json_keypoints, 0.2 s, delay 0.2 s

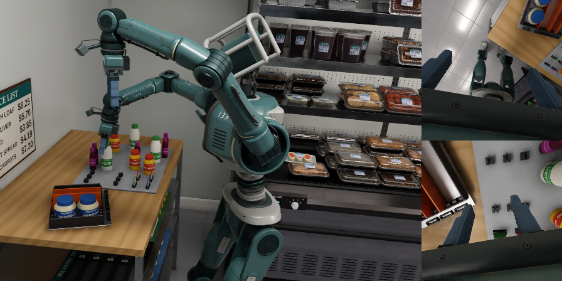R 484 -362 167, 19 -4 -98, -24 -97 0, 54. L 481 124 520, 0 0 -100, 0 -100 0, 110. Base. Camera 573 1338 850, -29 -89 -35, -96 28 7
{"right": {"points": [461.2, -356.8, 284.6, 492.8, -326.0, 167.0, 475.4, -397.8, 166.7]}, "left": {"points": [480.8, 124.1, 640.1, 480.7, 59.0, 520.1, 480.7, 189.0, 520.1]}, "base": [0.0, 0.0, 0.000]}

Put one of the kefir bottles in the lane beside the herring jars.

{"right": {"points": [438.6, -455.0, 294.1, 472.3, -426.7, 176.5, 450.2, -497.2, 176.5]}, "left": {"points": [480.9, 123.9, 640.2, 480.9, 58.9, 520.2, 480.9, 188.9, 520.2]}, "base": [-0.1, 0.0, 0.000]}
